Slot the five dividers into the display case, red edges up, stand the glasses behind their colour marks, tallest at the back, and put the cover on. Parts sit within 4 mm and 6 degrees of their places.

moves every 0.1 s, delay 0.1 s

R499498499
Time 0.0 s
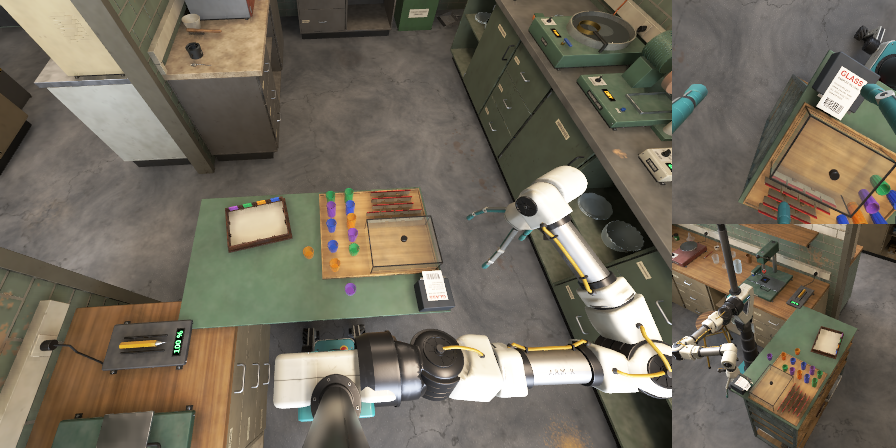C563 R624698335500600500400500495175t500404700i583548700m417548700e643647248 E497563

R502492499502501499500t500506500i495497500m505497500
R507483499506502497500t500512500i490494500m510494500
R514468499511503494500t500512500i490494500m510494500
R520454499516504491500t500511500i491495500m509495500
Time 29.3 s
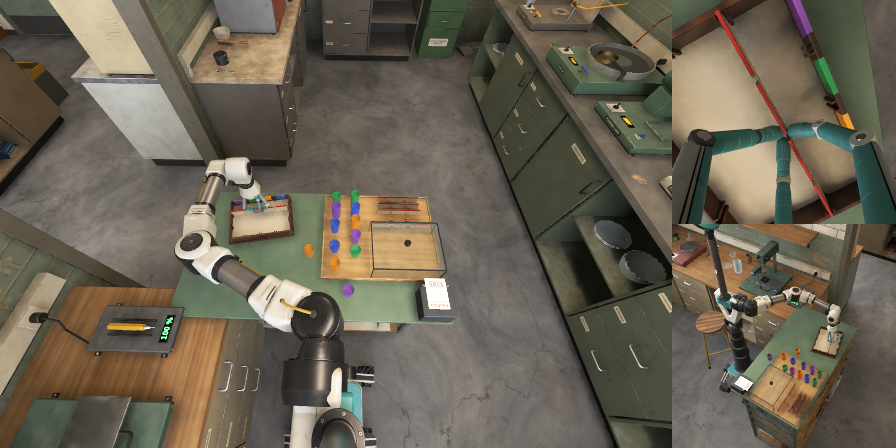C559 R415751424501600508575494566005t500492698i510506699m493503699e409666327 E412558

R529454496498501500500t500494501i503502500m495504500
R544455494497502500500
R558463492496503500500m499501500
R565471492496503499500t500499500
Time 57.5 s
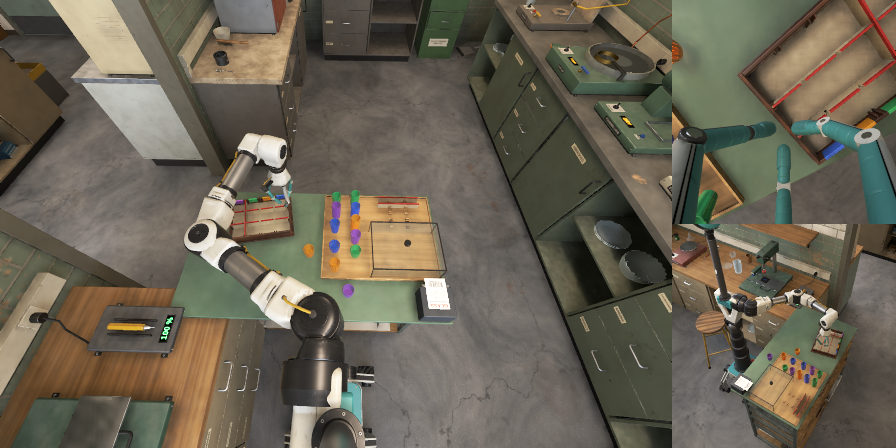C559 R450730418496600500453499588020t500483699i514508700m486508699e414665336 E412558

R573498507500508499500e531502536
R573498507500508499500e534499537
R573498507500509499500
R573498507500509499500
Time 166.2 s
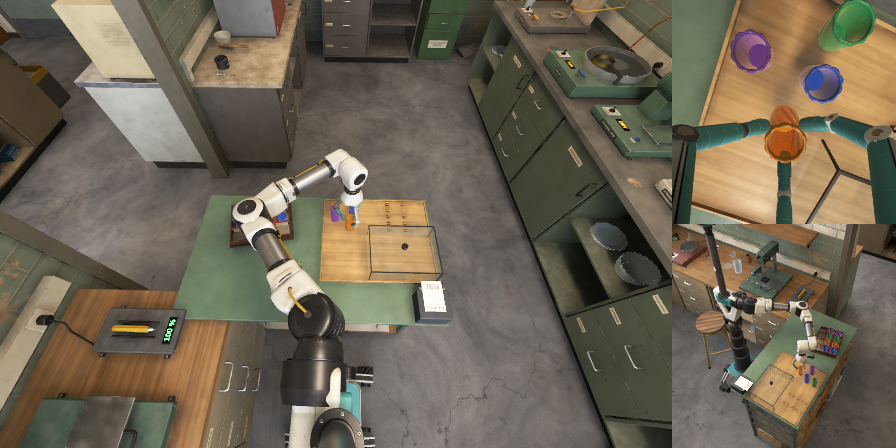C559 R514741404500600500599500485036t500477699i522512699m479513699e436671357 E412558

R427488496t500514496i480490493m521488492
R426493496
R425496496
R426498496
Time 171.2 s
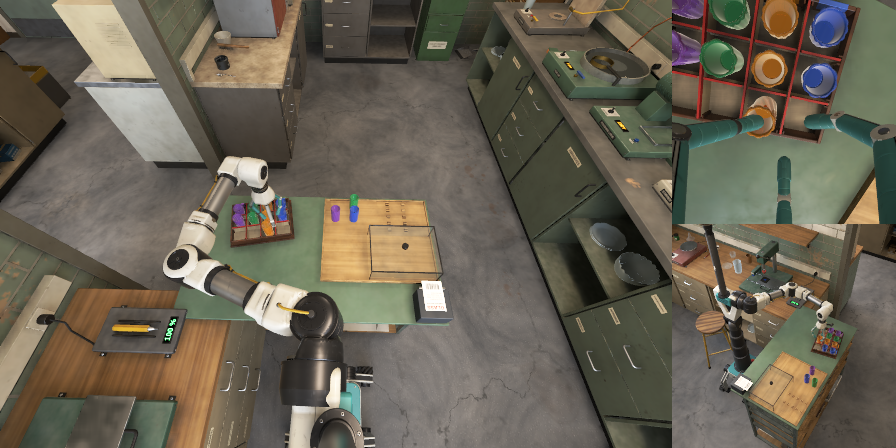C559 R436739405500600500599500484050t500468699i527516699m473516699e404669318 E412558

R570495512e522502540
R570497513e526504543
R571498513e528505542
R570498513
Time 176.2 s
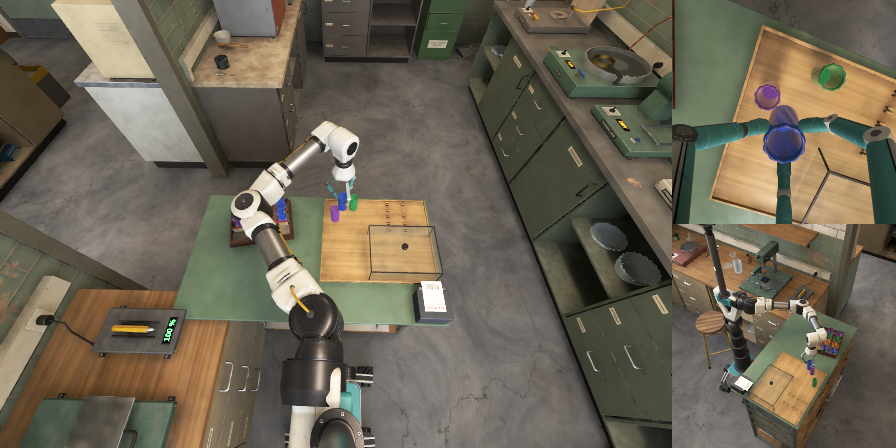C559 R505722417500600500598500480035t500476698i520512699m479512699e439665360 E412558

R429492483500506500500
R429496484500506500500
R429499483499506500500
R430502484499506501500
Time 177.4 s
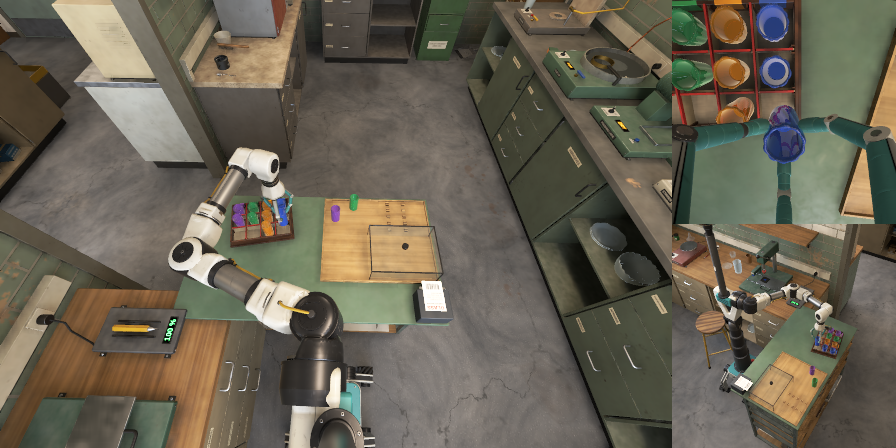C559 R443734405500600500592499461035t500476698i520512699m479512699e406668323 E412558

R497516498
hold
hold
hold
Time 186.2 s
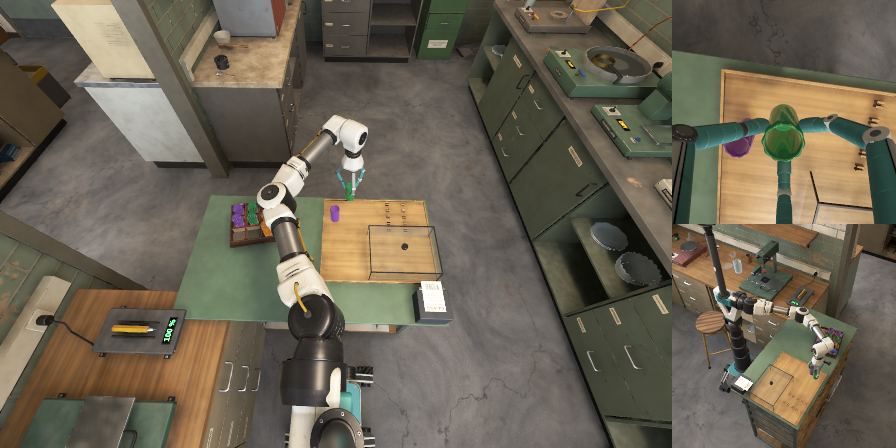C559 R515728434500600500592500460035t500476699i521512699m480512699e456666368 E412558

R431491475500498500500
R429496474i480487492
R429498474e452503467
R430499474499499500500e454499465
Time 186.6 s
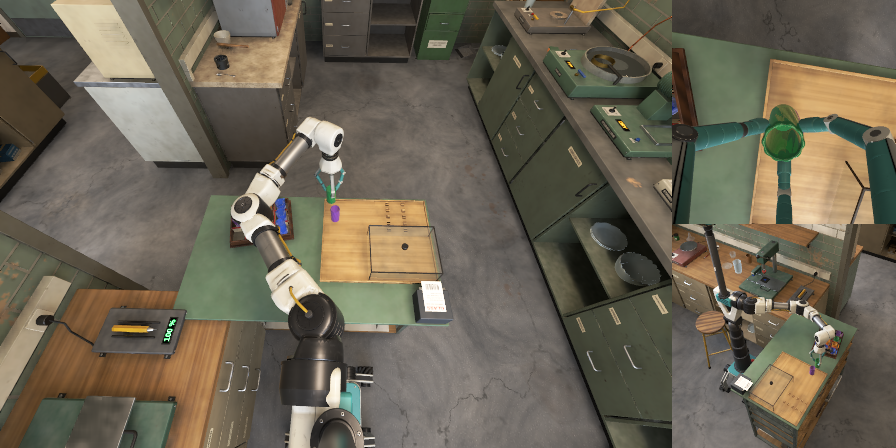C559 R493725427501600500592500461035t500476699i520512699m480512699e439667359 E412558

R430499474499498500500e455488463
R430498474e459487463
R430498474500498501500e462490461
R431498474e465496459
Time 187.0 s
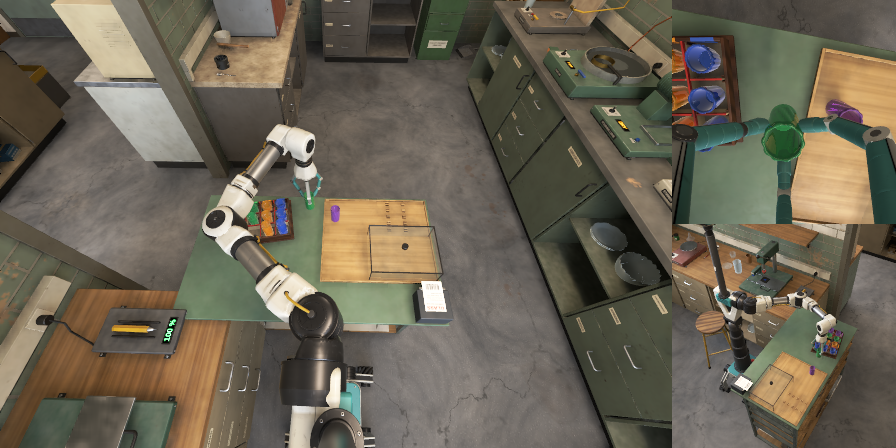C559 R470725419501600500593499463035t500476699i520512699m480512699e422665346 E412558

R430498475500498501500
R430498474
R430498474499498500500
R430499474500498500500
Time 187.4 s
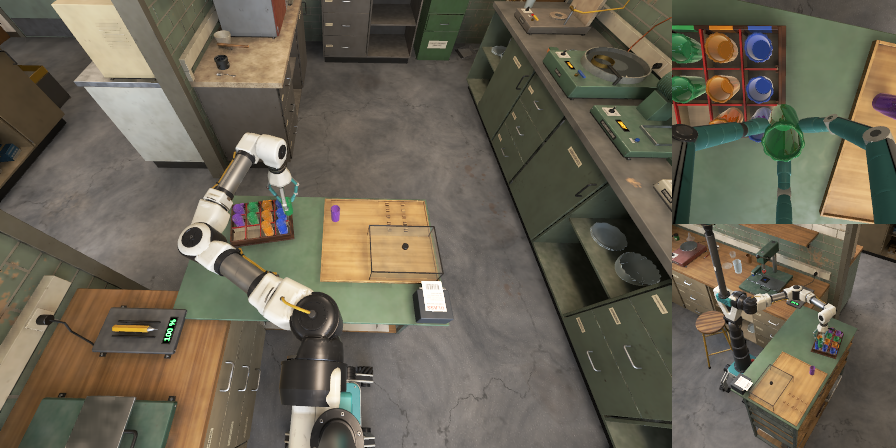C559 R448725412500600500594500465035t500476699i520512699m480512699e411664332 E412558

R430498475i481486493m519488493
R430499475500498501500
R430501475
R439512477
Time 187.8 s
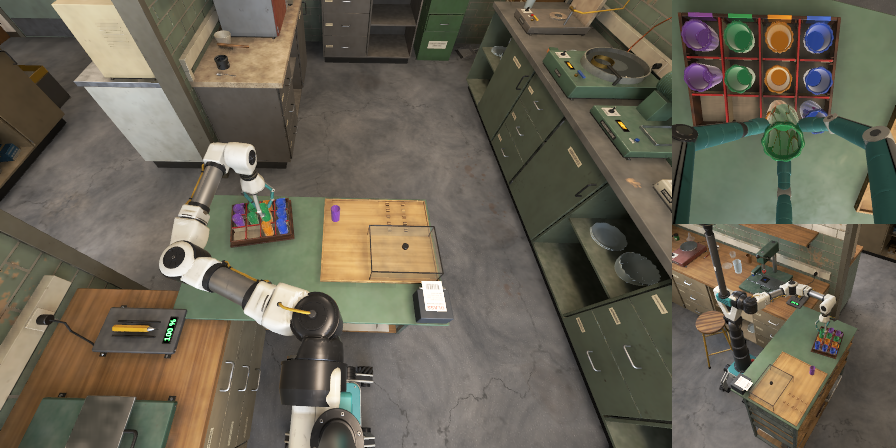C559 R425725405500600500594500467035t500475699i521512699m480512699e404664319 E412558

R455527482500499501500e494512480
R473537488e498516488
R488539494
R497530498
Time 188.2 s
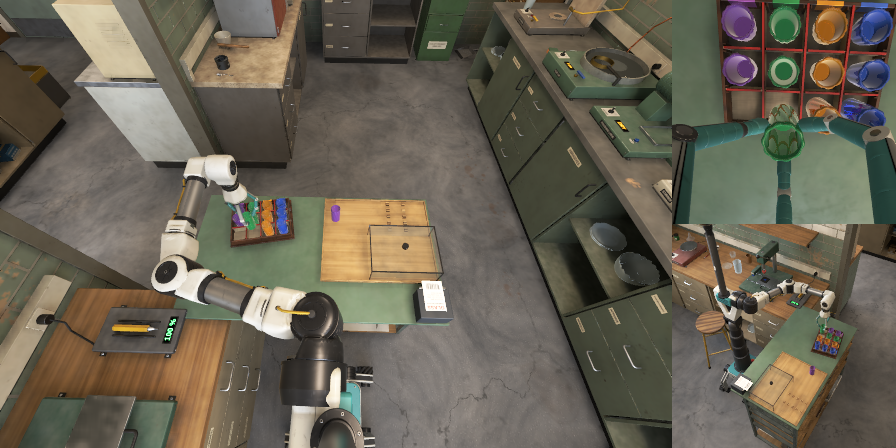C559 R410734400500600500595500468035t500475699i521512699m480512699e401667310 E412558

R500517499
hold
hold
hold
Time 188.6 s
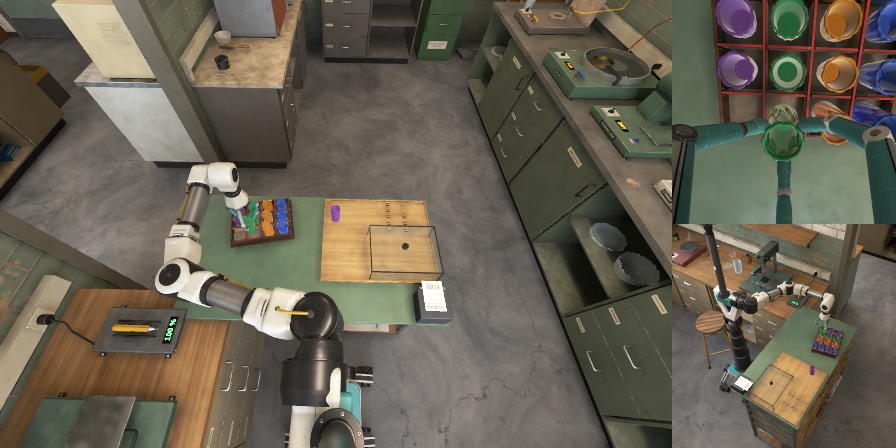C559 R409740400500600500595500468035t500475699i521512699m480512699e401671309 E412558

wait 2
Rm518487493
R502497499
hold
R502498500501500499500
hold
R501498499
R501498498500500500500
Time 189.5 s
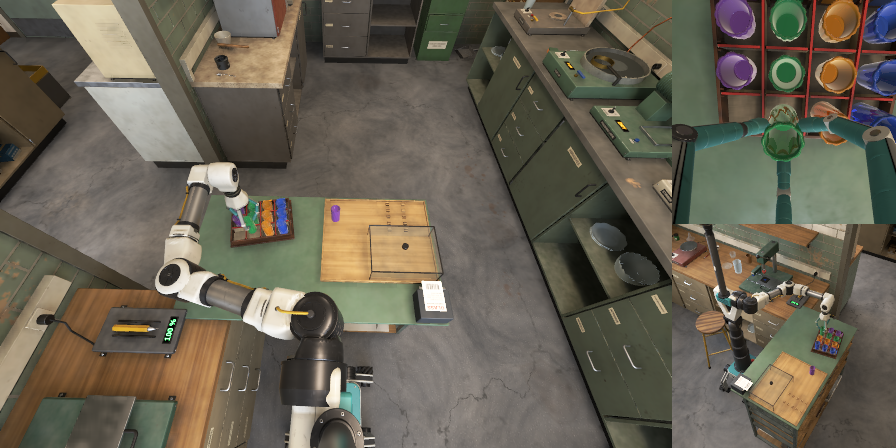C559 R410740400500600500595500468035t500475699i521512699m480511699e401671309 E412558

hold
R502502498t500512497i485489494m515489495
R503508497t500509498i488490496m512491496
R503516497500500501500t500508498i490492496m510492497
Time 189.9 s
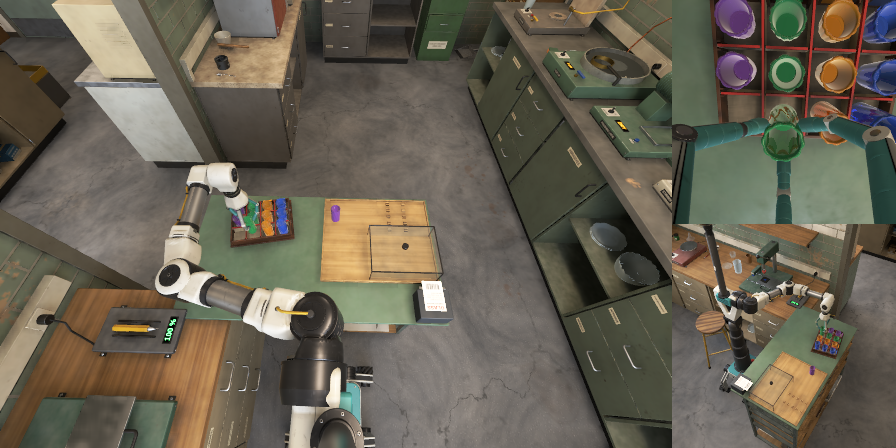C559 R410740400500600500595500468035t500475699i521512699m480511699e401671309 E412558

R502521497t500507498i491493497m508494497
R502522498t500507499i492494498m507495498
R502521498t500506499i493495498
R501516498i494495498m506496498
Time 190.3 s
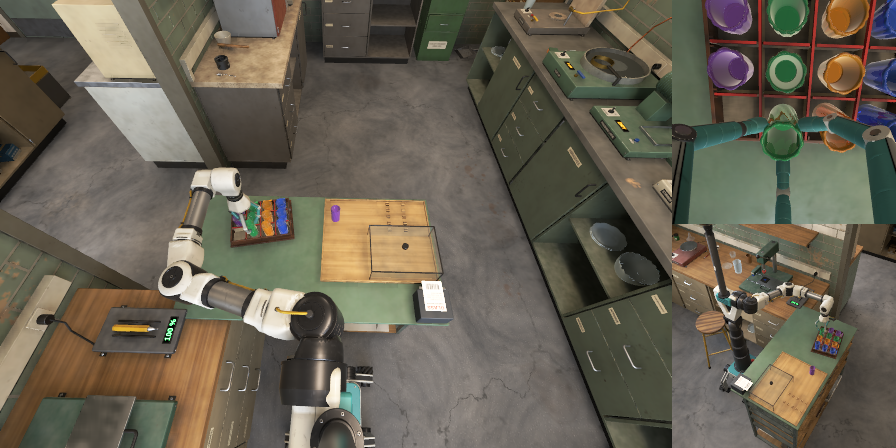C559 R410747399500600500595500468036t500474699i521511699m479511699e401674309 E412558

R501510498
Rt500506499i494495498m505496499
Rt500505499
hold
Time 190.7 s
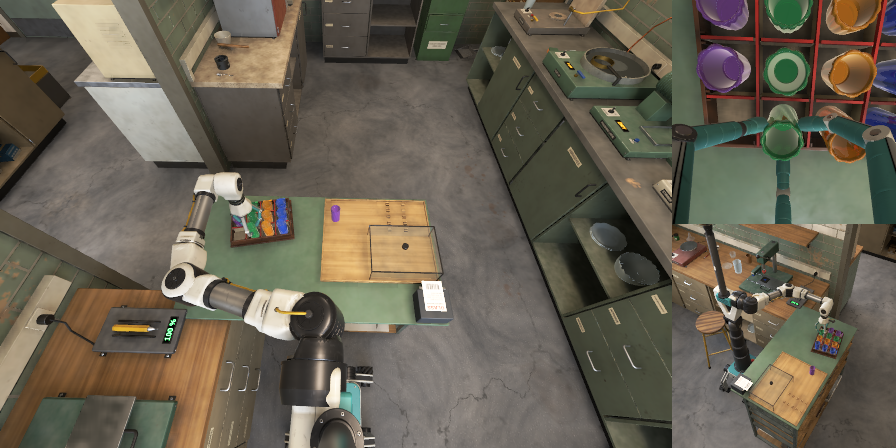C559 R410751399500600500595500468037t500474699i521511699m479511699e402677309 E412558

R501499499i495496498
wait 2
R501498499t500503499i497498499m502498499
R501497499t500499500i500500501m500500501
R501496499i501500500m499500500
R501494499t500498500i501501500m499501500
R501485499t500498500i502501499m498501499
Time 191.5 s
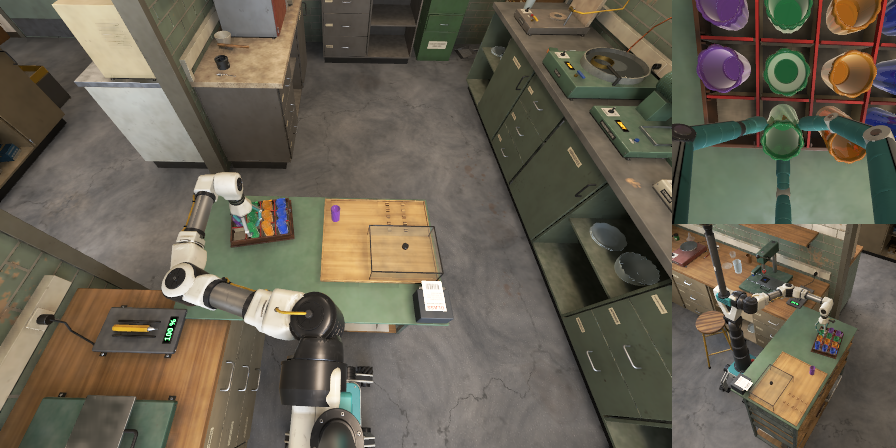C559 R410751399500600500595500468039t500472700i522512700m478512700e402677309 E412558

R503474499t500497500i502501500m497501500
R514466502t500497500i505503500m495503500
R527465505i504503500m496503500
R545471510
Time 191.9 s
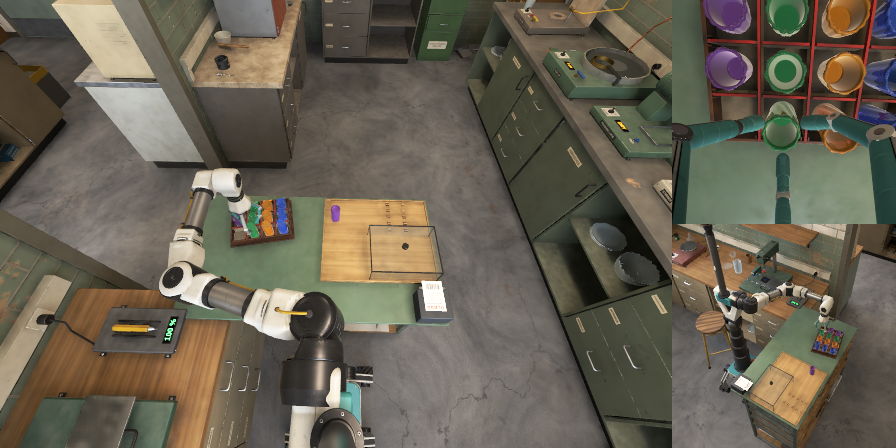C559 R411745399500600500595500468046t500469699i525513699m475513699e401674309 E412558

R560480514e510493530
R570489516
R573494517
R574497517
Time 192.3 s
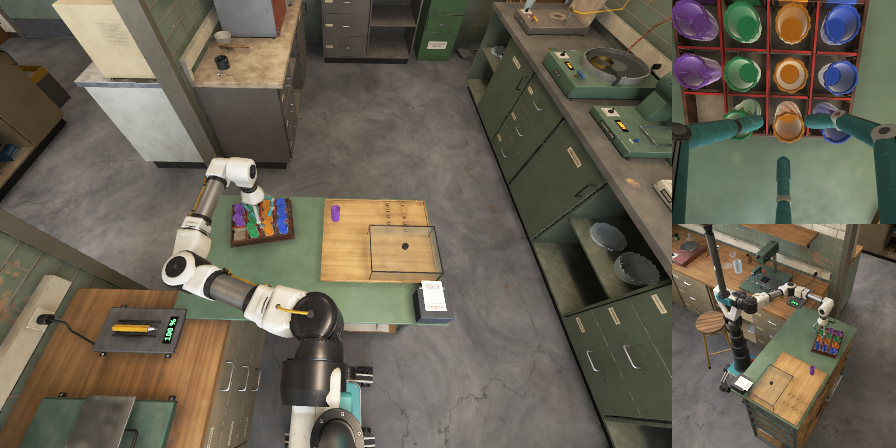C559 R427738404499600500595501468051t500468699i528516699m472515699e403671317 E412558

R574498517
R574499517
R574498517500500499500
R574498517
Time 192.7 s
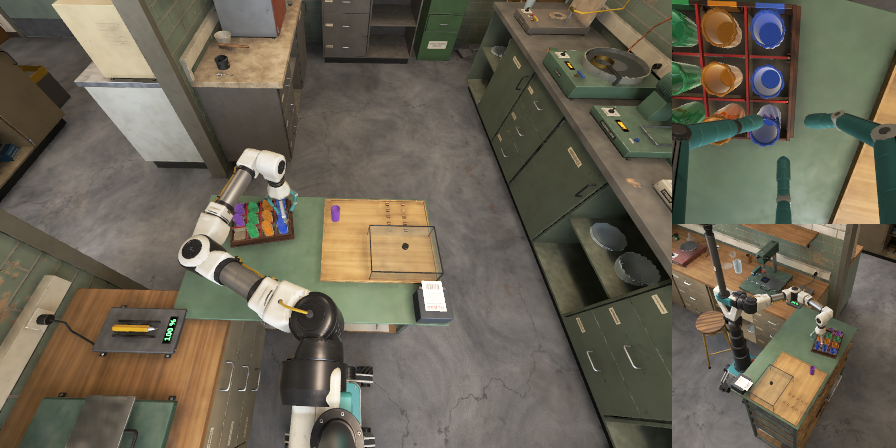C559 R450737409499600500595501468051t500468699i528516699m472515699e410672329 E412558

R574498517
R574498517
R573498517
R571500516
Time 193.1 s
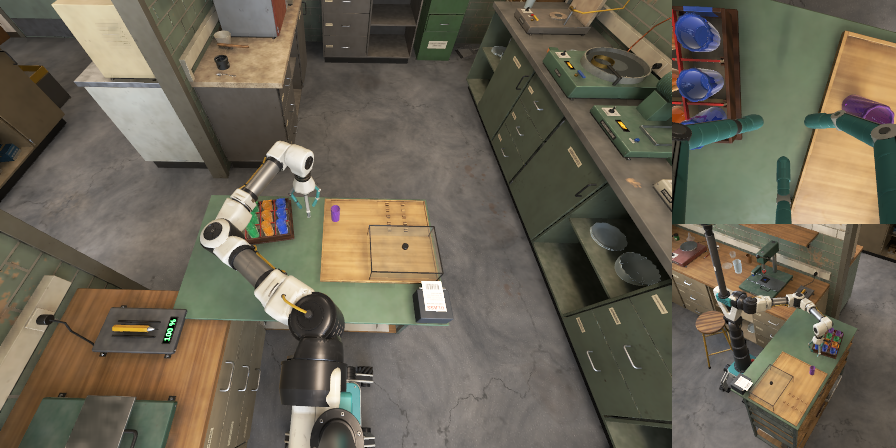C559 R474737415500600500595500468051t500468699i528516699m472515699e421674343 E412558

R566502515
R553507511
R538510508
R522509504
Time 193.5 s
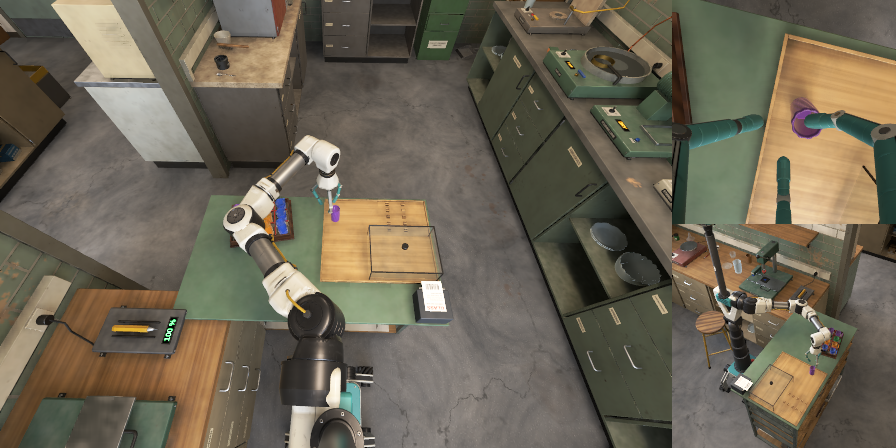C559 R495738420500600500595500468051t500468699i528516699m472515699e433674355 E412558

hold
hold
hold
hold
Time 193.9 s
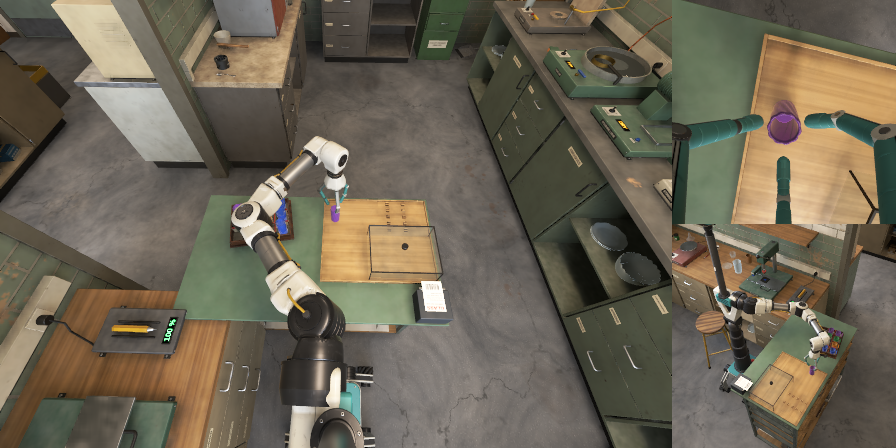C559 R500741421500600500595500468051t500468699i528516699m472515699e437675357 E412558

R501508497
R501518497
R501526497
R501526498t500503500i498499500m502499500
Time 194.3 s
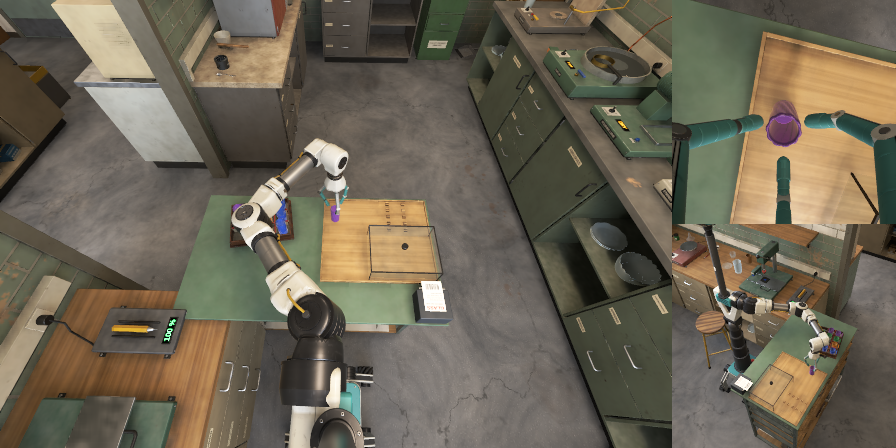C559 R500744421500600500595500468051t500468699i528516699m472515699e437675357 E412558

R501519498t500505500i496498500m504498500
R501511498t500505500m504498500
Rt500505500i496498500m504498500
Rt500505500i496498500m504498500
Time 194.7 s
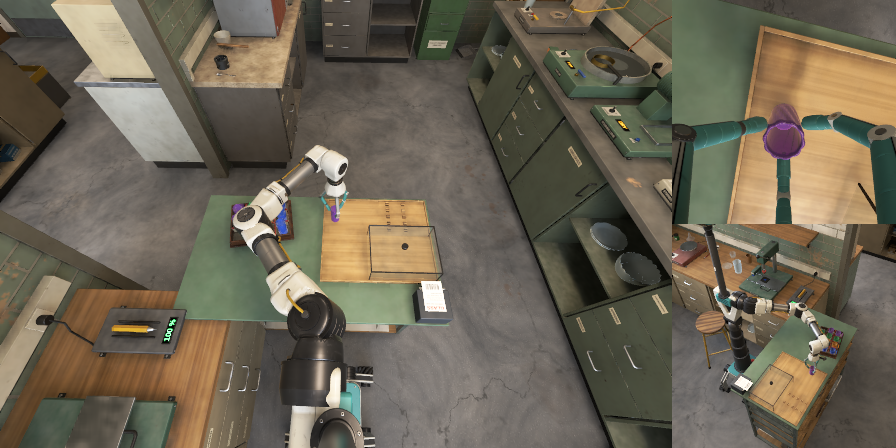C559 R500751421500600500595500468042t500473699i524514699m476513699e437678356 E412558

R501499499t500501500m504498500
Rt500499500i501500500m500501500
Rt500507498i493495498m507496498
Rt500514496i485491495m515492495
Rm515491495
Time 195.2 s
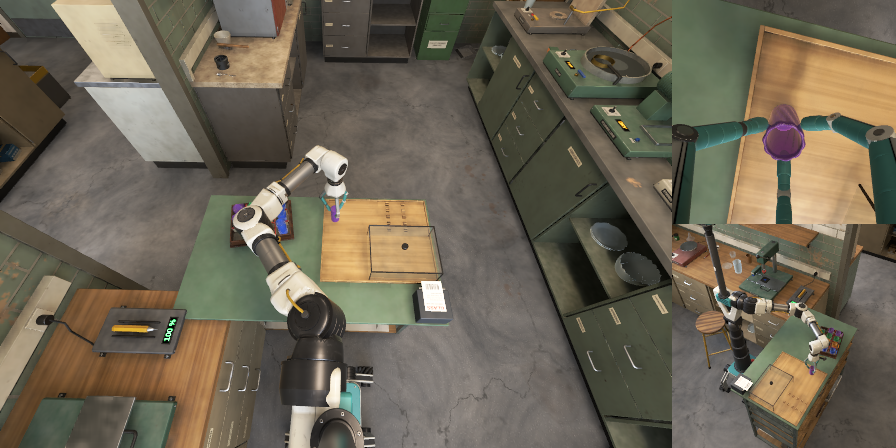C559 R500751421500600500595500468039t500475699i523513699m478513699e437678356 E412558

R501497499
R501487498t500511497i486491496
R499475498
R494459497
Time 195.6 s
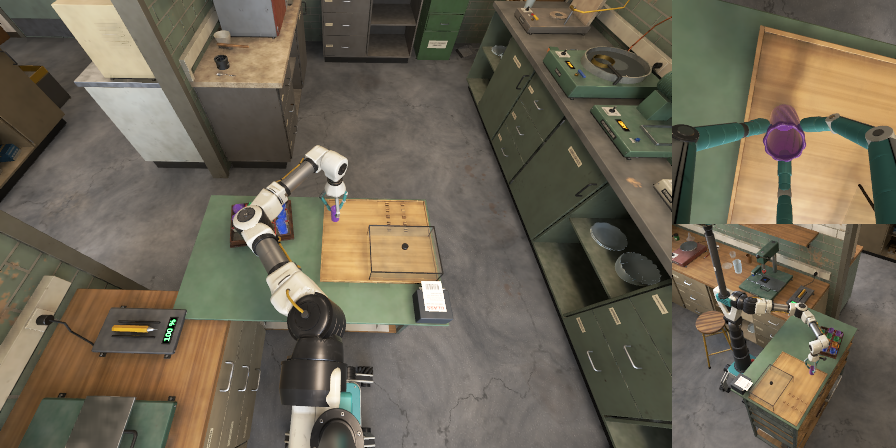C559 R500750421500600500595500468036t500477699i522513699m479513699e437678356 E412558

R485448495e491481498
R472444491500499500500t500513497i484490495m516490495e483479492
R459446488t500515496i482489494m518488494e475477485
R446455485500498500500t500516495i480488493m520487493e467472477
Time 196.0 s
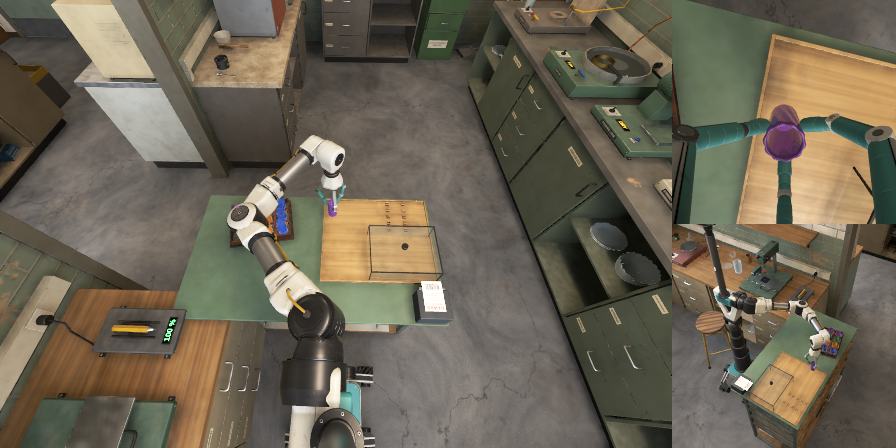C559 R496736420500600500595500468036t500477699i522513699m480513699e433673355 E412558

R439464484e464472472
R434473483500498501500m519487493
R432479482
R430485482500498500500
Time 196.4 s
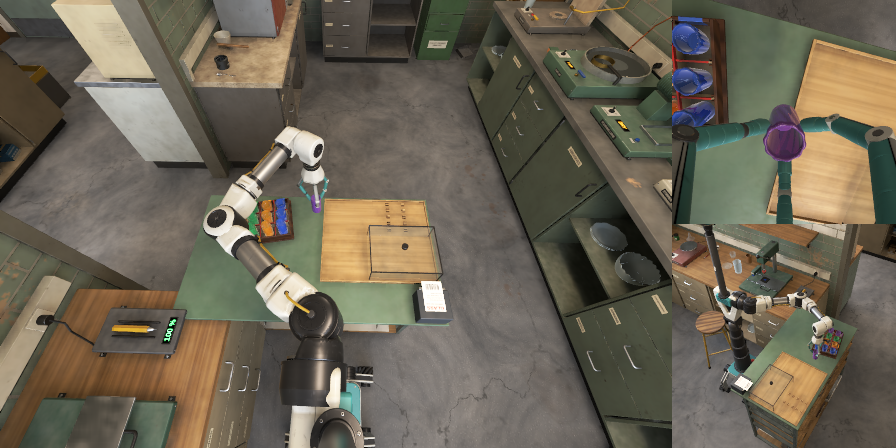C559 R478724416501600500595500470035t500477699i522513699m480513699e421665346 E412558

R429490481
R428493482500498500500
R428496482
R429497482500498501500
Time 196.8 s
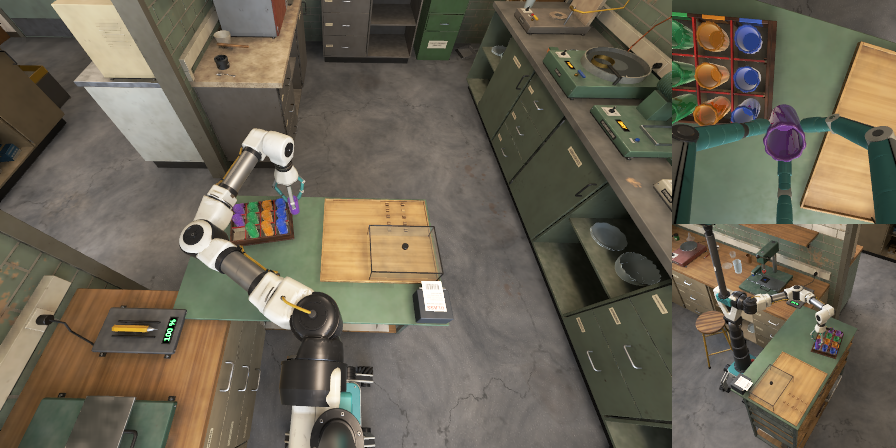C559 R455720411501600500596499472035t500477699i521513699m480513699e411663332 E412558

R429498481
R429499481500498501500
R428499481
R428500482500498501500e489495474
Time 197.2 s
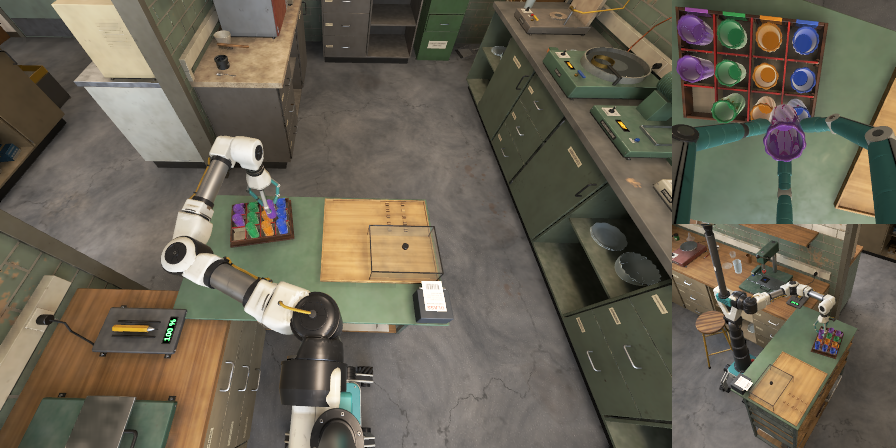C559 R431720405500600500596500473035t500477699i521513699m480513699e404663320 E412558

R429503482e491496477
R431509482e493499480
R435518483500499501500e495505484
R450532487
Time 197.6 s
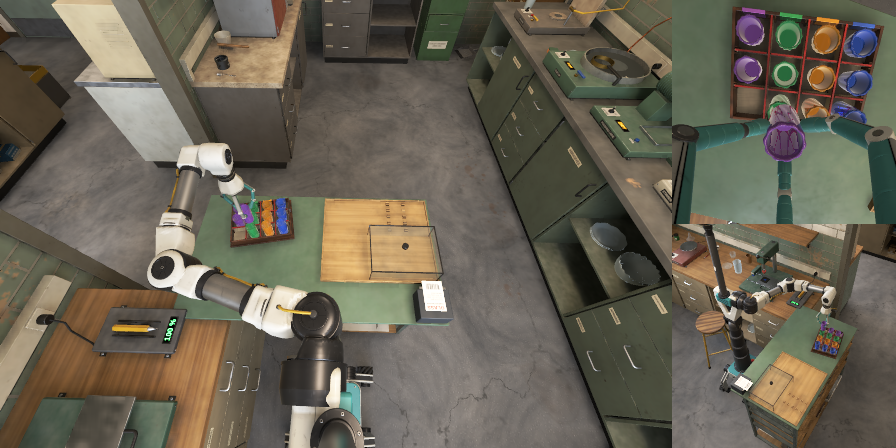C559 R408721400500600500597500475035t500477699i521513699m480513699e400662311 E412558

R467544491500499501500
R485545495
R495538497
R499523498
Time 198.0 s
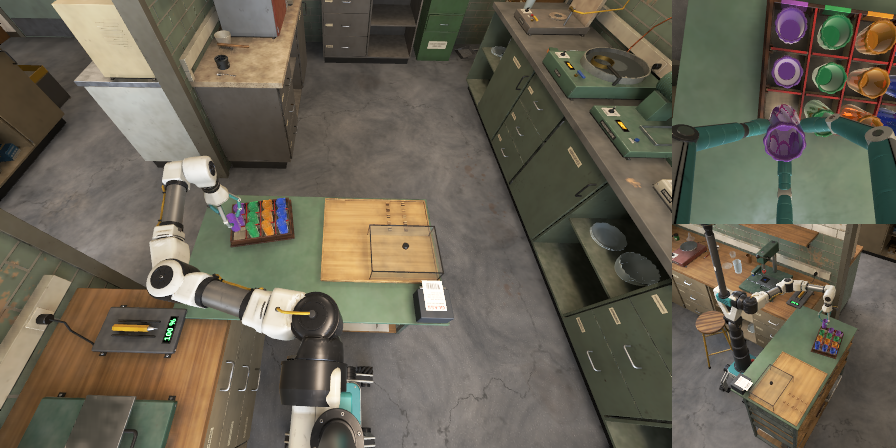C559 R394733397500600500597500476035t500477699i521513699m480513699e400667307 E412558

R501511498
hold
hold
hold
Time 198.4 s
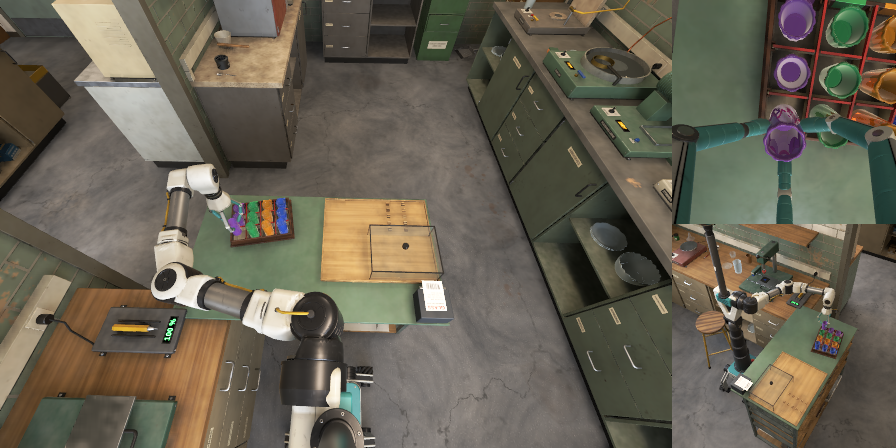C559 R394740397500600500597500476035t500477699i521513699m480513699e400670306 E412558

R501505498500500499500t500513497i482488494m517487494
R501512497t500511497i486490495m513489495
R501519497t500509498i488491496m511491496
R501522498t500508498i490493497m510493497
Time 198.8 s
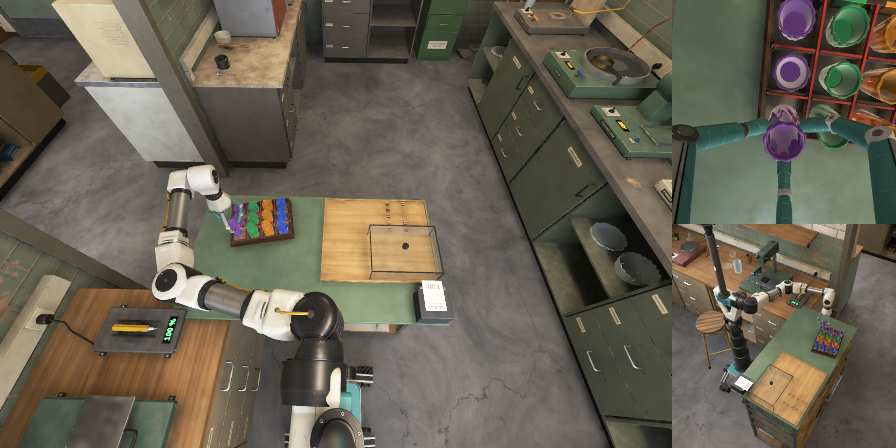C559 R394742397500600500597500476036t500476699i521513699m479512699e400671306 E412558

R501521498t500507498i491494497m509494497
R501518499t500507499i492494498m508494498
R501512499t500507499i493495498m507495498
R501507499t500506499
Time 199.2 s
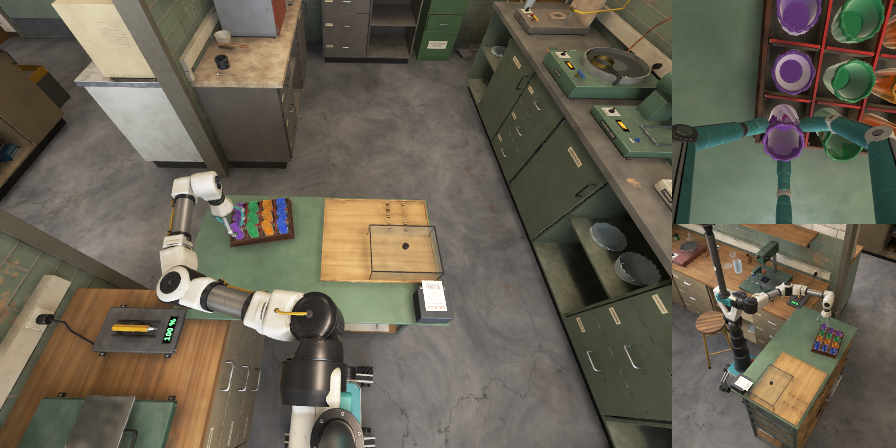C559 R394749397501600500597500476037t500475699i522513699m479512699e401675306 E412558

Ri493496498m506495498
Ri494496498
hold
hold
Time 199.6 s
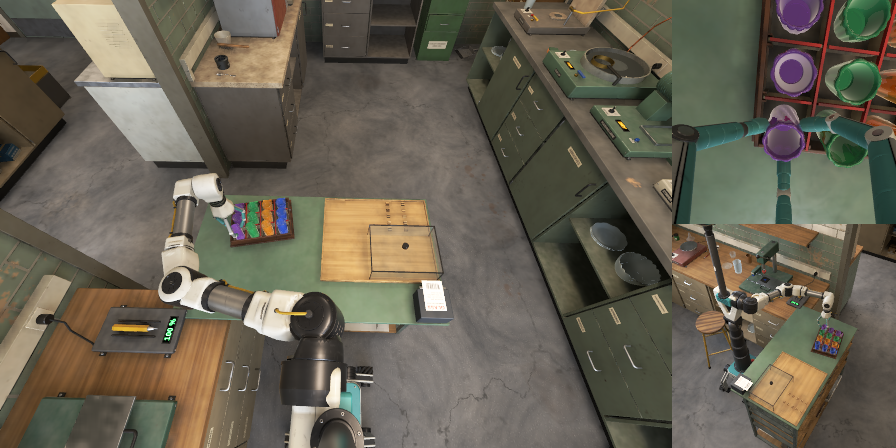C559 R394751397500600500597500476037t500476699i522513699m479512699e401676306 E412558

R501499499t500503499i497498499m503498499
R501498499t500499500i500500501m500499500
R501497499i501500500m499500500
R501494499t500498500i501501500m499501500
R501485499t500498500i502501500m498501500
R502473498t500502500i498498500m501499500e499486505
R509462497t500504499i496497499m504497499e498481505
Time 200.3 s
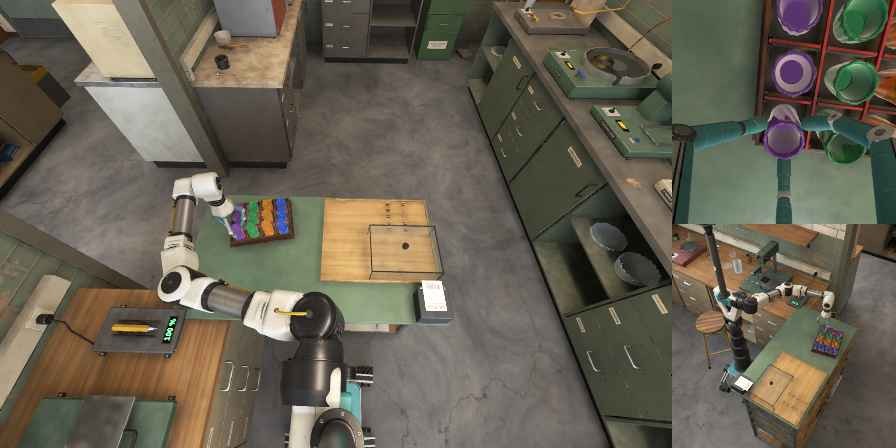C559 R394749397500600500597500476042t500473699i524514699m477514699e401676306 E412558

R519457496t500506498i493496498m508496498e497478502
R535460494t500505499i494496499m507496499
R551467492i496497499
R563476491t500497502i503502502m495503502
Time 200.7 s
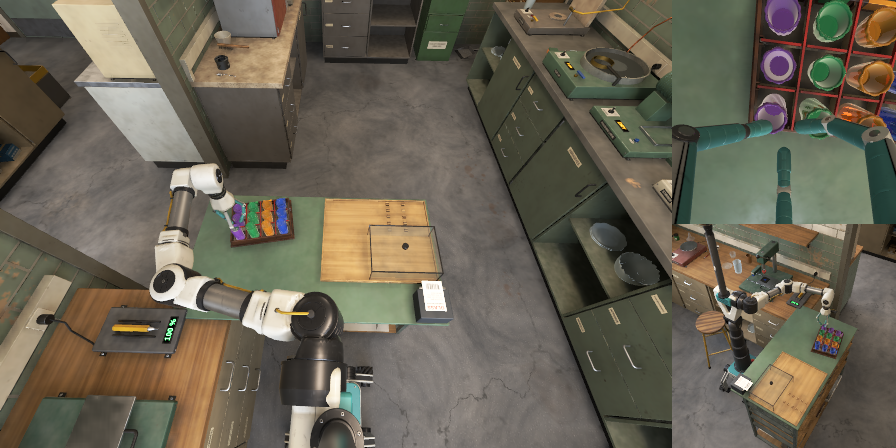C559 R400737396500600500597500476026t500480698i517510698m484509698e400670305 E412558

R569483489
R571490489m495503501
R572494489
R572497489
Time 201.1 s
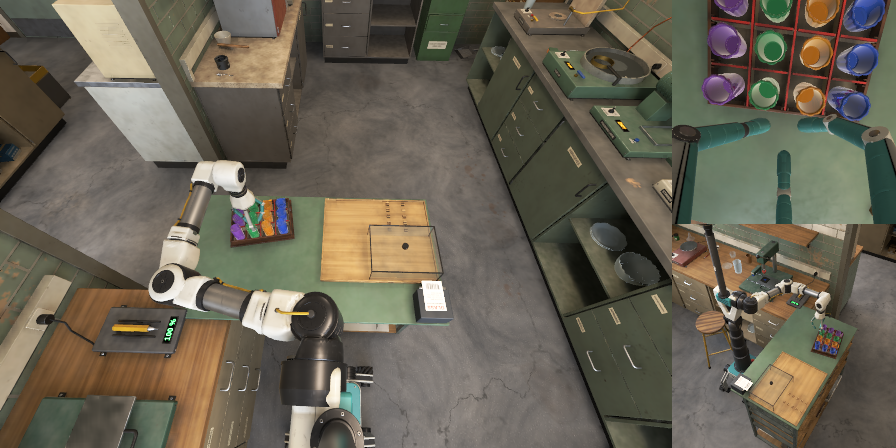C559 R421731393500600500597500476035t500476700i520512700m479512700e399669305 E412558

R573498489
R572498489e509503525
R573498489e508489528
R572499489e511486533
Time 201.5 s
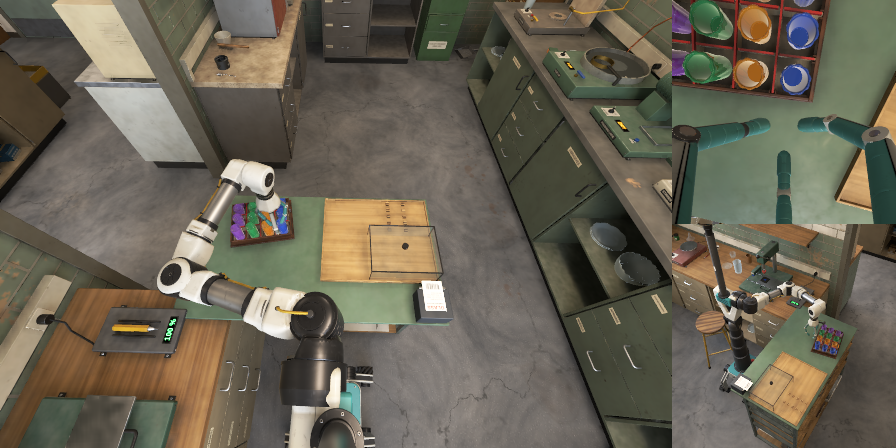C559 R445731390500600500597500476035t500476700i520512700m479512700e401672311 E412558

R572499489
R572499489
R572499489
R572498489
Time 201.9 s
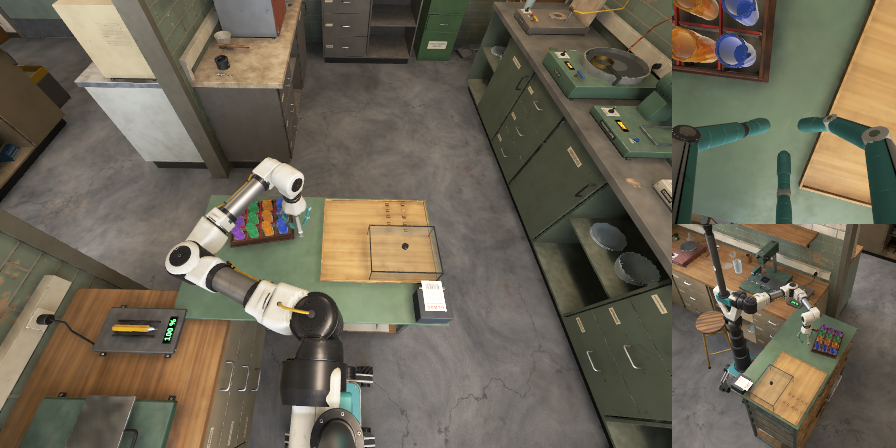C559 R467731387500600500597500476035t500476700i520512700m479512700e405668321 E412558

R573498489
R573498489
R573499488
R572499488
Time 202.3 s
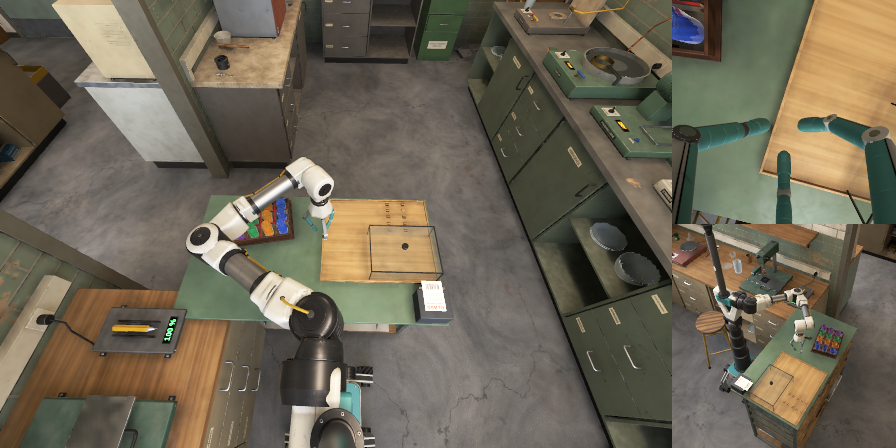C559 R490731384500600500597500476035t500476700i520512700m479512700e413669335 E412558

R572498488
R572498489
R572498489
R572499489
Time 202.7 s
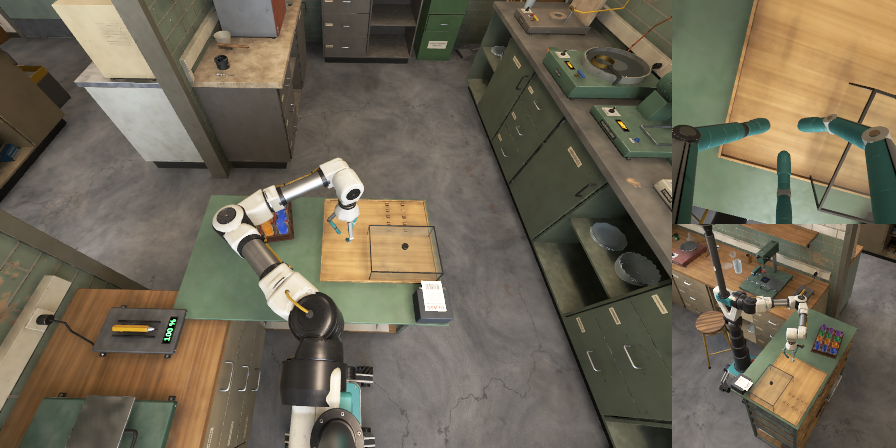C559 R513731380500600500597500476035t500476700i520512700m479512700e427669351 E412558

R572499489
R572499489e564495537
R572499489e566495533
R573498489
